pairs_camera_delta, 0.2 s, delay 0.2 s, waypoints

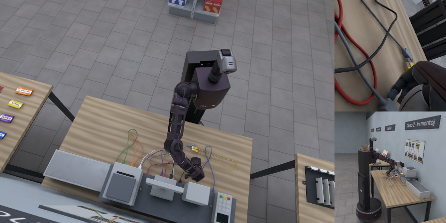R 194 368 1400, 20 39 90, -14 -90 42, 11, tips 14 18 90, 15 47 92, 6 36 62, -8 34 55, -18 33 50. Base. Camera 2210, 6 -43 -90

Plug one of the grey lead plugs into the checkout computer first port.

position x=+0 y=+0 z=+0 rotation rx=-0.2 ry=+0.1 rz=+0.5 grip=-11 thumb thumb_x=+0 thumb_y=+7 thumb_z=-2 index index_x=+1 index_y=-5 index_z=-4 middle middle_x=+0 middle_y=+0 middle_z=-2 ring ring_x=+0 ring_y=+0 ring_z=-3 little little_x=+1 little_y=+0 little_z=-1 | base forward=+0 left=+0 turn_left=+0.0
